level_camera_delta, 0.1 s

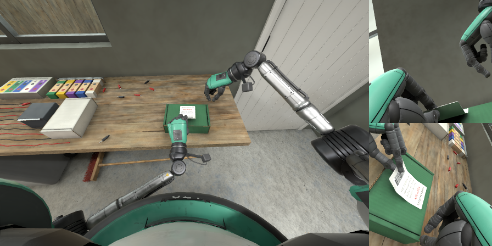R 127 396 433, 1 99 12, -98 -1 19, 0, tips 15 37 125, 16 56 125, 6 43 74, -10 40 66, -21 39 60. L 5 434 348, 18 43 89, 21 86 -46, 0, tips 15 -41 123, 17 -50 125, 7 -45 63, -10 -43 56, -22 -41 51. Base. Head 1 51. Camera 531, 0 81 59, 100 0 0

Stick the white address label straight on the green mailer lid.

R444513501496494499500t500500500i500500500m500500500l500500500 L499509499497501500500t505477490i506527485m500501500r500500500l500500500 B500500500
